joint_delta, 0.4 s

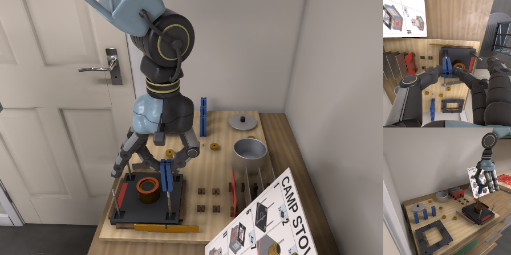R joints 37 34 44 117 -33 45 -145, 616 -17 210, -5 1 -100, -99 13 5, 15, tips 0 -20 175, 30 99 175, 0 18 177, -30 101 174. Torso joints 588. Base. Camera 646 -483 634, 5 81 -58, 100 -7 -2

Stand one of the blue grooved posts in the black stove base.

R495509494500494496503486t500520491i500500500m500468484r500500500 B500500500
